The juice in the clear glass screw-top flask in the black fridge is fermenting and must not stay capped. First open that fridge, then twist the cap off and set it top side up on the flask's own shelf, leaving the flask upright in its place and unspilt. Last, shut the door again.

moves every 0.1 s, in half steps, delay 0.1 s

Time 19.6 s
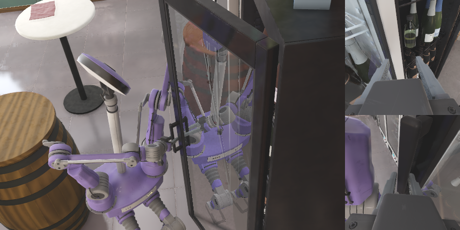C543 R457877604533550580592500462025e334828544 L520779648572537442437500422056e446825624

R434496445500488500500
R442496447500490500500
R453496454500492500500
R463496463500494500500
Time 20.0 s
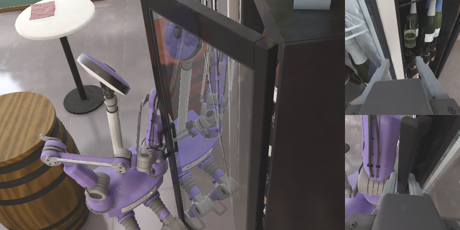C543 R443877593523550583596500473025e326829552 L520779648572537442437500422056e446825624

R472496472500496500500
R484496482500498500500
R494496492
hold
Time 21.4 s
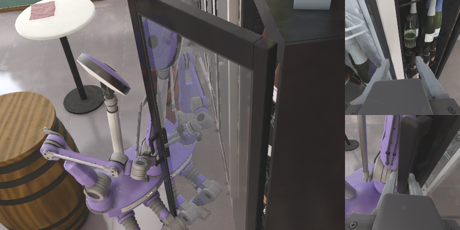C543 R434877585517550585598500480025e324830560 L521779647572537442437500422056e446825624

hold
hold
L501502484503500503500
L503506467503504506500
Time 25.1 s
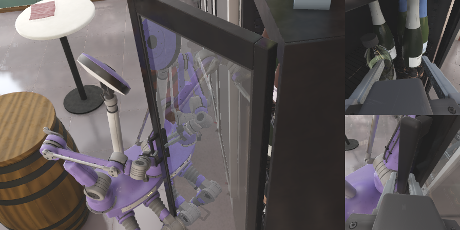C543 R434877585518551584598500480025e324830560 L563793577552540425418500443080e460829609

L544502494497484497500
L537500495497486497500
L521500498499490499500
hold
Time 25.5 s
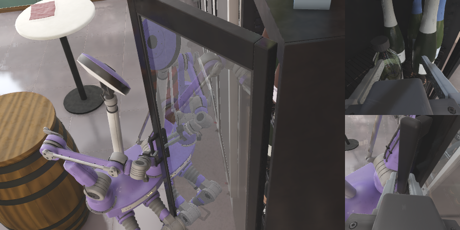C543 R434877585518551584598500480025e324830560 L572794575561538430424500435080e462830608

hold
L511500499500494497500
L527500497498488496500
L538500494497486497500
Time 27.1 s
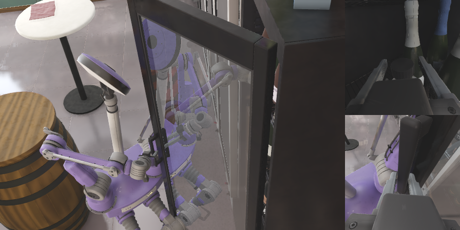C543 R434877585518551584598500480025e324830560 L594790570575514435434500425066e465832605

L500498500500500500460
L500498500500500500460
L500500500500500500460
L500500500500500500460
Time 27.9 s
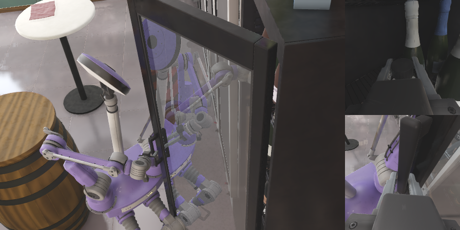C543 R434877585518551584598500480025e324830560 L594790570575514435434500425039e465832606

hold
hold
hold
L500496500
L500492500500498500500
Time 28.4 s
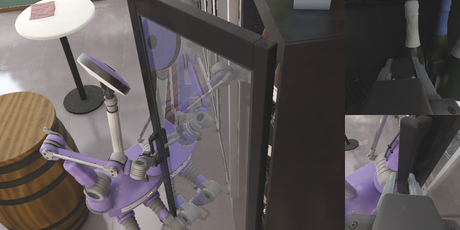C543 R434877585518551584598500480025e324830560 L594790570575514435434500424039e465832606

L500488500499496499500
L496486499
L484482494500502500500
L471480490500506500500
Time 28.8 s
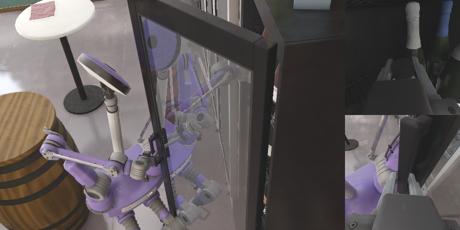C543 R434877585518551584598500480025e324830560 L595788570576514436436500423039e466832606

L457476488500512500500
L447474484500516500500
L444478484500520500500
L441482484500522500500
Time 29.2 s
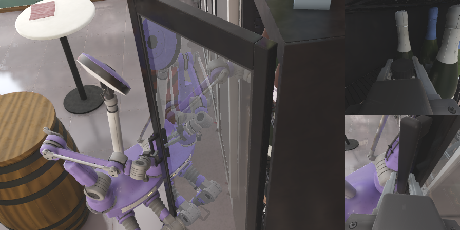C543 R434877585518551584598500480025e324830560 L586784567571514431430500429039e466832606

L438484484500524500500
L438488482500526500500
L438492479500528500500
L438494476500530500500
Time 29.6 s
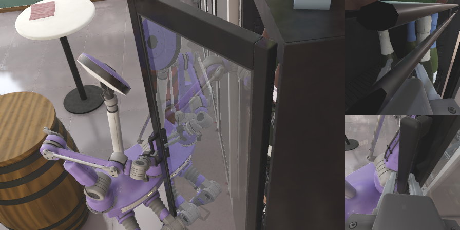C543 R434877585518551584598500480025e324830560 L574781564557514419419500442039e463831607

L438496476500530500500
L438496476500530500500
L437494480500530500500
L437492486500528500500
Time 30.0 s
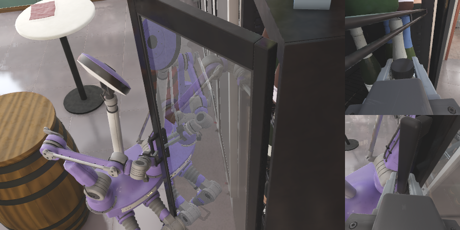C543 R434877585517551584598500480025e324830560 L561780559538514409408500461039e461830607

L439490493500526500500
L442488498500522500500
L455490505500518500500
L468492509499512499500
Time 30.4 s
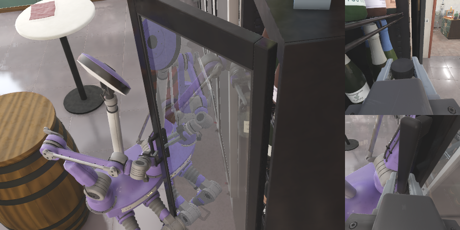C543 R434877585517551584598500480025e324830560 L548779557521514403402499479039e462830608

L483496506499506499500
hold
hold
hold
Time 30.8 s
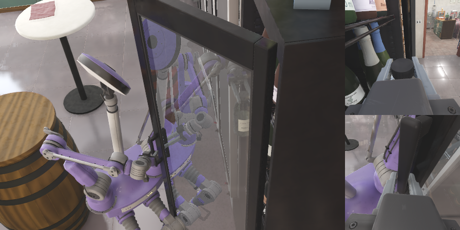C543 R434877585517551584598500480025e324830560 L543778558515513402401500485039e461830608

hold
L486494509500504500500
L473488521501508499500
L466480534503502500500
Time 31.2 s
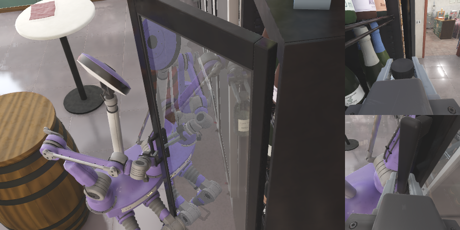C543 R434877585517551584598500480025e324830560 L542778559514513402401500486039e461830608

L465472547501494501500
L470470559500488500500
L478474569499486499500
L488480576499486499500
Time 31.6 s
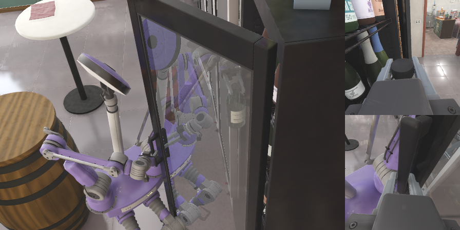C543 R434877585517551585598500480025e324830560 L536773569517514403402500483039e460829611

L492484580500484500500
L497482581500478500500
L496478578500474500500
L492478577500472500500
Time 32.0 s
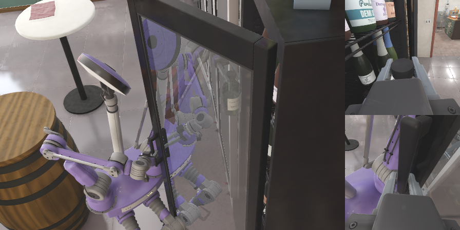C543 R434877585517550585598500480025e324830560 L534769586530514406405500470039e456828615

L489478577500472500500
L485480579500470500500
L484480577500470500500
L478482575500472500500
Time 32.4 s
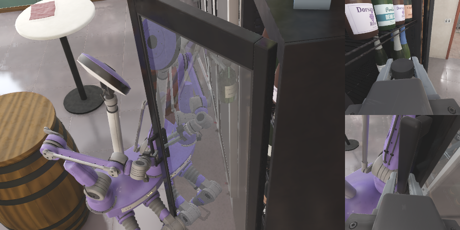C543 R434877585517550585598500480025e324830560 L532765603550514414413500450039e452826617

L477484576500472500500
L475488578500474500500
L477492579500476500500
L482496579500480500500
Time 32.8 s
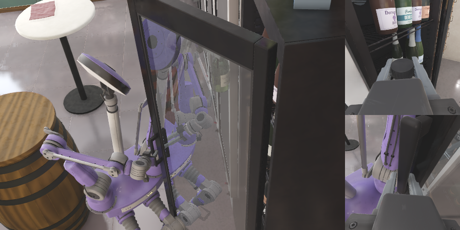C543 R434877585517550585598500480025e324830560 L527762620566514426426500433039e447825617

L488500578500482500500
L494504575500486500500
R501496499 L496506567500490500500
R510496507500504500500 L498506550
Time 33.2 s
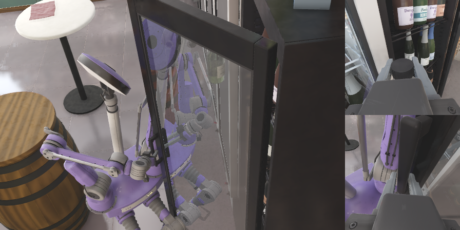C543 R434877585517550585598500480025e324830560 L524763638576514436435500424039e446825621

R519496518500506500500 L497504533500496500500
R532496527500510500500 L499500516
R543496536500512500500
R557496547500514500500
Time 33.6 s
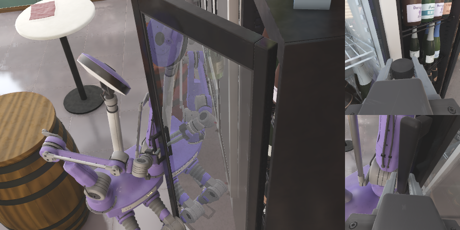C543 R438877589521550584597500476025e324830556 L524764646578514439438500422039e446826625

R569496552500518500500
R576498553501518501500
R580498552503518500500
R583498549503518500500
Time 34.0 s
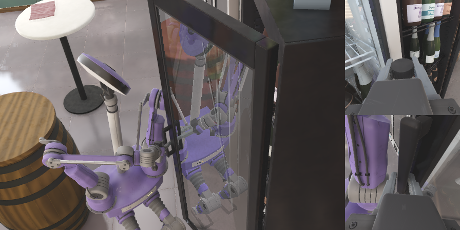C543 R452877601530551580593500465025e330829546 L524764646578514439438500422039e446826625

R586498546501518499500
R588498543500518500500
R591498540500520500500
R592498535501520499500
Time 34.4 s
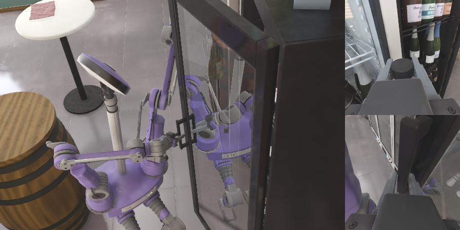C543 R470877612541551576588500452025e345826541 L524764646578514439438500422039e446826625

R592498533501518499500
R593498528501518499500
R595498524501518499500
R596498520501518499500
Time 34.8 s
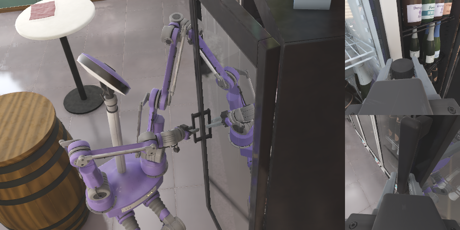C543 R490877621552551569580500440025e362825543 L524764646578514439438500422039e446826625

R594498516501518499500
R583498510501516499500 L500498497
R570498504500514500500
R551498500500510500500
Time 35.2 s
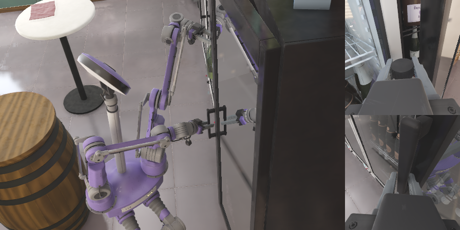C543 R510877627560551562572500430025e377826549 L524764646578514439438499422039e446826625

R537498495501506499500
R518498492
R507498490500502500500
hold
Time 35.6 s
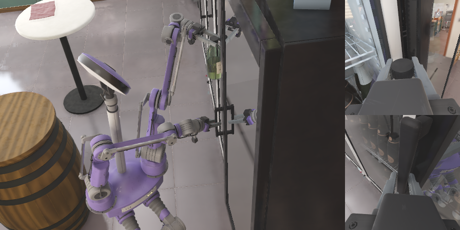C543 R518877629563551559568500427025e384828552 L524764646578514438438500422039e446826625

hold
hold
hold
L497496494
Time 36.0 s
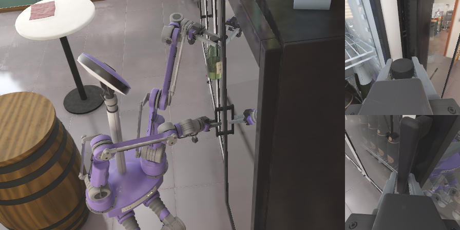C543 R518877629563551559568500427025e384828552 L524764646578514438438500422039e446826625

L498496493
L498496493
hold
hold
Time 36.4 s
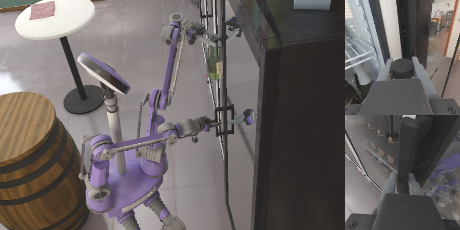C543 R518877629563551559568500427025e384828552 L524764646578514439438500422039e446826625

hold
R500500497500500500500
hold
hold
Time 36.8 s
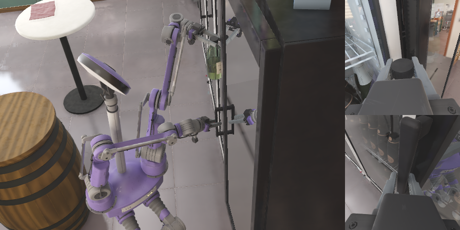C543 R518877629563551559568500427025e384828552 L524764645578514438438500422039e446826625

hold
R500500500
hold
hold
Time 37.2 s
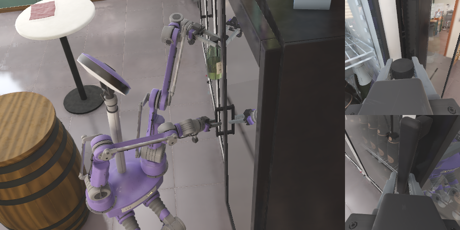C543 R518877629563551559568500427025e384828552 L524764645578514438438500422039e446826625

hold
R497500500500500500518
hold
hold
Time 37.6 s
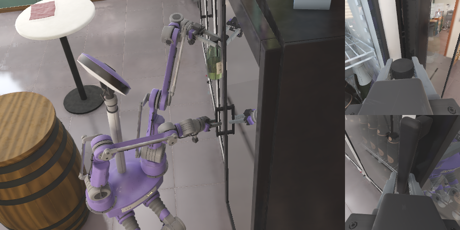C543 R518877629563551559568500427025e384828552 L524764645578514439438500422039e446826625

hold
hold
hold
R497496494
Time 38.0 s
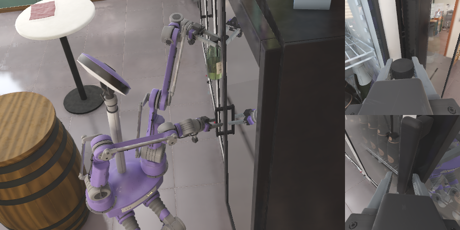C543 R518877629563551559568500427043e384828552 L524764645578514439438500422039e446826625

R482484478
R466472458500502500500
R451460441501504501500
R446456432507508504503
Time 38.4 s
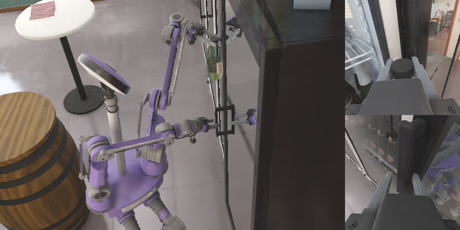C543 R514874624563551558568500426043e379826550 L524764645578514438438500422039e446826625

R460464423513516509500
R476474419516524515504
R488480418518526516500
R492484417518528516503 L497500500
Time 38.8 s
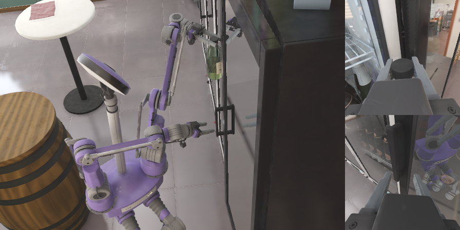C543 R506866608566551555558511420048e365825544 L524764645578514438438500422039e446826625

R492486414518530516500 L494514500
R490486415515530516500 L490532499
R492486417515530516500 L486552495500502500500
R492488417516530515504 L481566488
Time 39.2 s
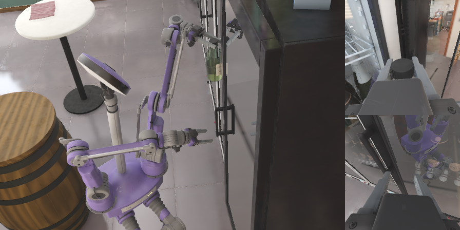C543 R504863590571553547538528412051e357825544 L523768645578514438438500422039e444825617

R492490417515530513500 L475578474
R489490417513530515500 L470580459501498501500
R488490418513532515500 L467568438
R486490420515532513504 L468546422
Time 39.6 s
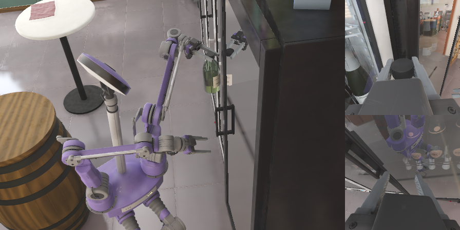C543 R502860572574556537514541410055e352825545 L518784640577513438438500422039e438826596

R484488423515532513500 L473516408500502500500
R481488426515530513500 L480490400500504500500
R480488430515530513500 L490472399500510500500
R477488433515532513500 L497464400500518500500
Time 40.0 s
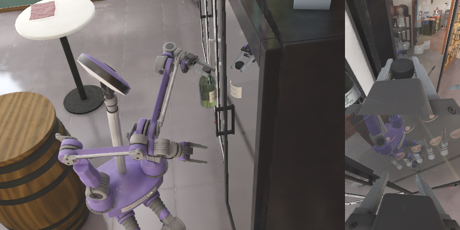C543 R499858555575561526488551415059e348824547 L512790621577514438437500422039e432831577

R475486439516532512500 L503460402500524500500
R471486443516532512500 L504456401500526500500
R468486446516532512500 L501456398501530499500
R466486448515530511500 L495460398500532500500
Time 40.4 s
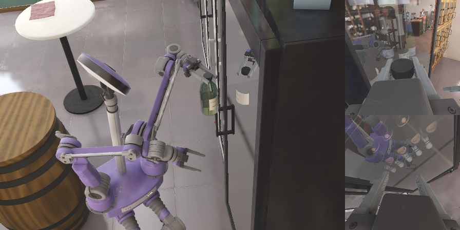C543 R493855542574565516464559428059e346824549 L513782599566514427426500433039e427831577

R465486449515530511500 L493464398500534500500
R465484452516532512500 L488468397499536499500
R464486454515532513500 L484476396499538499500
R463486455513532512500 L478486396500538500500
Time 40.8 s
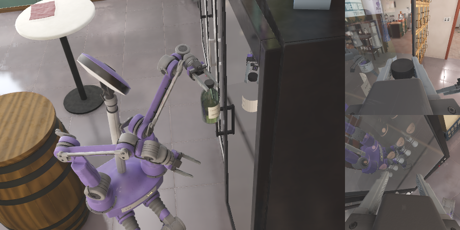C543 R486852531571570507443562446059e343825551 L511775577546514412412500453039e425829584

R463486458513532509500 L473496396500538500500
R461486459515534511500 L470504397500538500500
R461486462515534511500 L467514400500536500500
R463486463513532509500 L466524404500536500500
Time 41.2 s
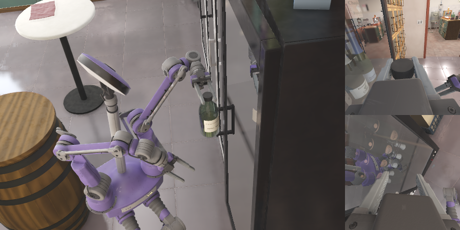C543 R477849521565576498428561469059e343824553 L506774554520514403402500480039e423826591

R460486464512532511500 L465534408500536500500
R462486465512534511500 L466540410501534499500
R463486466512534511500 L468546414501532499500
R463486469513534509500 L467552418500528500500
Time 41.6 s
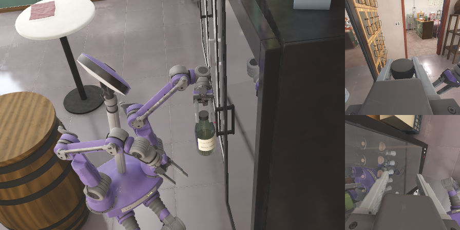C543 R469845513558581491418557494059e344824554 L498781533494514401400500506039e420825598

R462486471512534508500 L464558424500522500500
R462486471510534509500 L460564428501516499500
R465488473510534509500 L456568435501510499500
R465488476510534509500 L455572443
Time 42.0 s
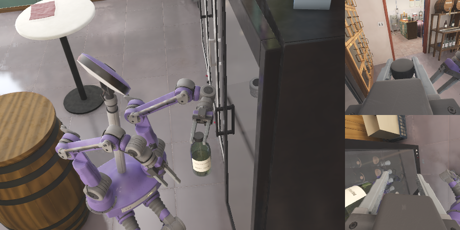C543 R461842507549586485416551520059e346824555 L490794516477514404403500523039e418824605

R464488478510534509500 L452576451
R467488480510534509500 L451578458
R471488482510534509500 L450582468501496501500
R471488484510534509500 L449584478501492501500
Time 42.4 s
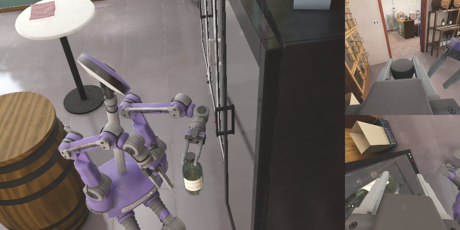C543 R454840502538591481422542545059e350824554 L480811505475513404403500525039e410825615

R474490490510534509500 L448586488501490499500
R478490494510534509500 L450588498501490499500
R484492499512534508500 L451588507501488501500
R487492505513534506500 L454586512501486501500
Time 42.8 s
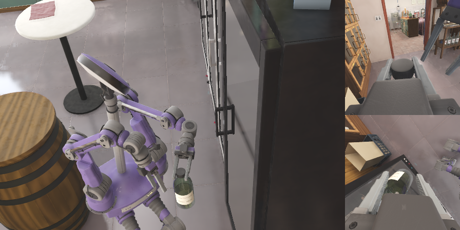C543 R448837499526594480434533567059e355823551 L469830502482513403402500518039e403828631

R492494512513534506500 L458576513501488499500
R501496514513534506500 L467564513501490499500
R508498518513534506500 L478548510500492500500
R512502522514532505500 L485532508500494500500
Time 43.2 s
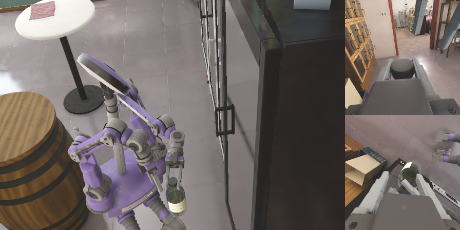C543 R447836501517597484452522585059e362824548 L460847504491514401400500509039e401834647

R517504523514532505500 L492514506
R519504523515534508500
R524506524515534508500
R527510524513534506500
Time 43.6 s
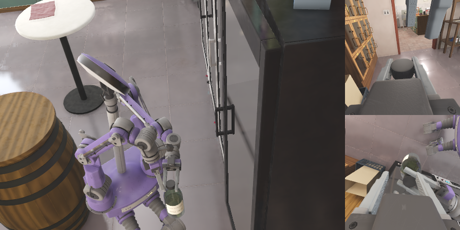C543 R450837506509599491475511596059e371825545 L458852505494514401400500506039e402836651

R527512524510532507500
R526514521509530508500
R523512516507526507500
R516510509504518504500
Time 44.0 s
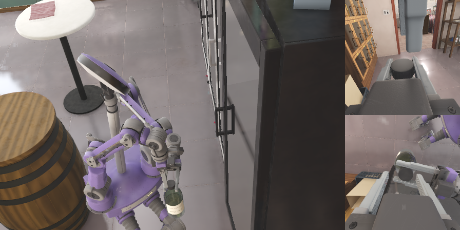C543 R456839511502600498499502600059e380828543 L458851505494514401400500506039e401836651

R507504504
hold
R500500500
hold
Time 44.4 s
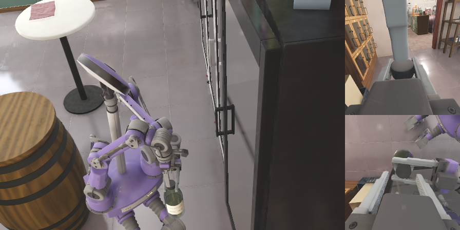C543 R458840512500600500507500600059e383829542 L458851505494514401400500506039e401836651

hold
hold
L500496503
hold
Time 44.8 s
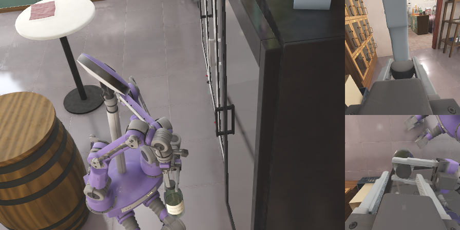C543 R458840512500600500506500600059e382829542 L458851505494514401400500506039e401836651

hold
R501502501 L499498501
R503516503
R503532506
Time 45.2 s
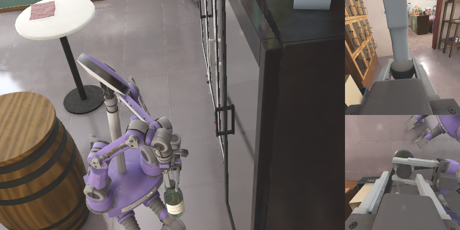C543 R458841512500600500506500600059e382829542 L458851505494514401400500506039e401836651

R503538506
R502536504
R501530501
R500520500
